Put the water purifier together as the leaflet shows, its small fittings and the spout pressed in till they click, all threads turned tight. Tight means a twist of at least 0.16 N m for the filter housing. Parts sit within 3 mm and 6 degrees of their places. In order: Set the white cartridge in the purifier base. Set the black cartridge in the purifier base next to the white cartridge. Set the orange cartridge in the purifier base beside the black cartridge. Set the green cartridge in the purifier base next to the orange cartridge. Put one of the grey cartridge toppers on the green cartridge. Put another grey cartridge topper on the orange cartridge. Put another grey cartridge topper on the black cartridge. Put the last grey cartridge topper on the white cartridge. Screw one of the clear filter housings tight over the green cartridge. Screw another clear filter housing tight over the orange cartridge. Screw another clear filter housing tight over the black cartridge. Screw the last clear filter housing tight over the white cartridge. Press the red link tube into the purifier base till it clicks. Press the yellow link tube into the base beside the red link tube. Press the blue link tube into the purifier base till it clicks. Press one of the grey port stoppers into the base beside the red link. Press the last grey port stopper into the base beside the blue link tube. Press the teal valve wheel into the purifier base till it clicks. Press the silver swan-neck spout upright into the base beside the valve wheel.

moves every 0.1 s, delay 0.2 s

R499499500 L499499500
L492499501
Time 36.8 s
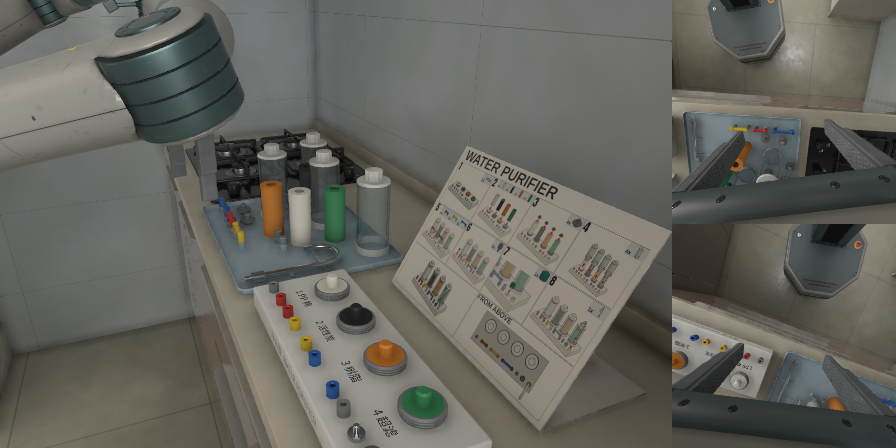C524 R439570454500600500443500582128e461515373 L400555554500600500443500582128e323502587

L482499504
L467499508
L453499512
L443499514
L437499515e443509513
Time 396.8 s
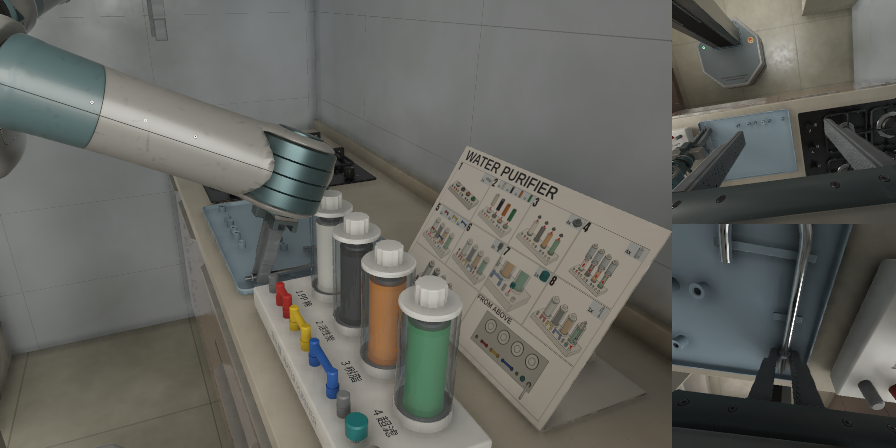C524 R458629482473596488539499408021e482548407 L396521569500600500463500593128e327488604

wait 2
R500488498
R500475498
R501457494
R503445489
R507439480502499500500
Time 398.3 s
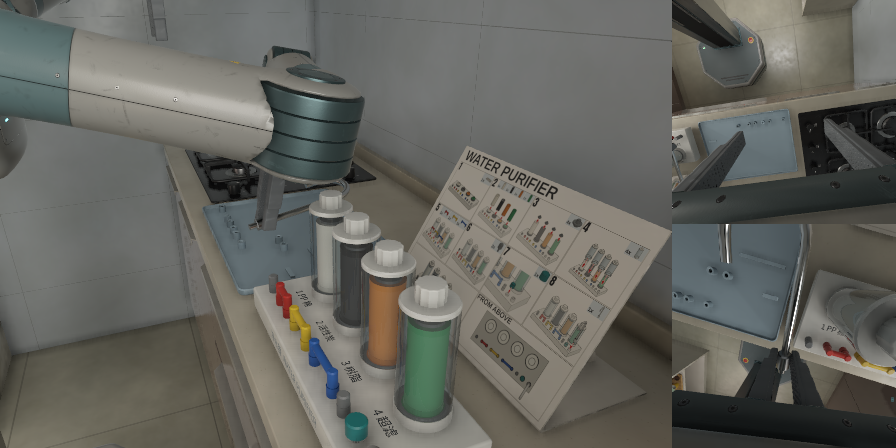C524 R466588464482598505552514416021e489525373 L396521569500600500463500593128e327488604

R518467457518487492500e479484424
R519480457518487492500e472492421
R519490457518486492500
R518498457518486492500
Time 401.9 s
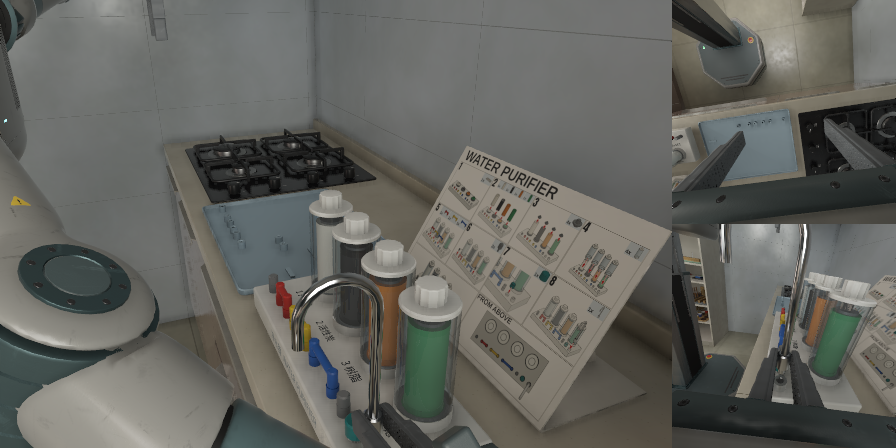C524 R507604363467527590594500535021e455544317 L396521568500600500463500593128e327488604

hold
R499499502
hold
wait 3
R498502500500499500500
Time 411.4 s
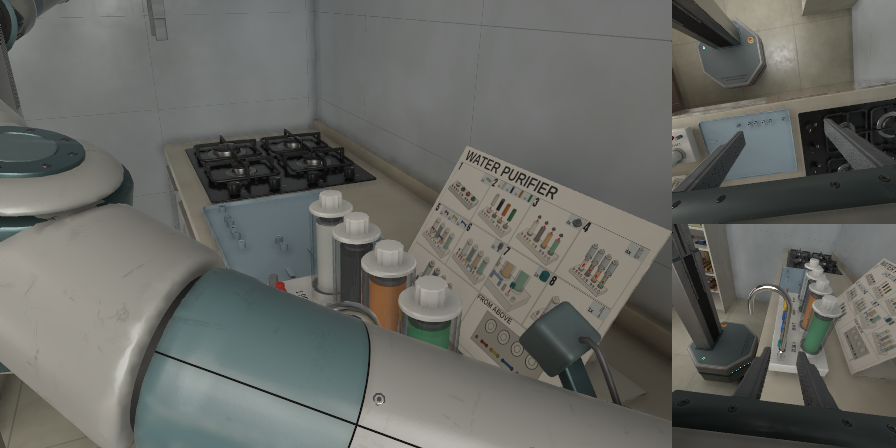C524 R516581337470554579593500535042e458526312 L396521568500600500463500593128e327488604

done
